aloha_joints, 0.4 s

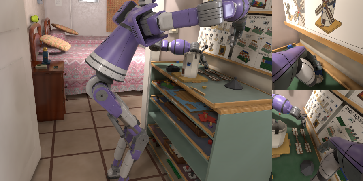R joints 145 65 -105 99 111 -62 -14, 530 -251 1084, 0 0 -100, 70 71 0, 96, tips 15 -10 124, 23 105 125, 7 105 126, -10 40 66. L joints 78 25 -51 66 8 -65 112, 728 223 833, 50 -26 -83, -47 -88 0, 11, tips 15 -34 124, 24 -60 125, 6 -60 126, -10 -40 64. Torso joints 407. Base. Camera -337 -1264 1235, 29 89 -35, 96 -29 5
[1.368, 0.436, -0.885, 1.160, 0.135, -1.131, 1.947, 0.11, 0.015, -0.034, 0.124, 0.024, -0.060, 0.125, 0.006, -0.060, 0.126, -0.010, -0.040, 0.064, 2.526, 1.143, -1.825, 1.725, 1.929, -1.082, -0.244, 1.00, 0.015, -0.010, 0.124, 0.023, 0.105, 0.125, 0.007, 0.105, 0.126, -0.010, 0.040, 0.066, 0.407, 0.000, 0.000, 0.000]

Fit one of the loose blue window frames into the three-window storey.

[1.353, 0.614, -0.881, 1.462, 0.345, -1.139, 1.759, 0.00, 0.016, -0.045, 0.121, 0.023, -0.052, 0.123, 0.006, -0.053, 0.123, -0.010, -0.040, 0.061, 2.528, 1.143, -1.825, 1.724, 1.930, -1.084, -0.244, 1.00, 0.015, -0.010, 0.124, 0.023, 0.104, 0.125, 0.007, 0.105, 0.126, -0.010, 0.040, 0.066, 0.407, 0.000, 0.000, 0.000]
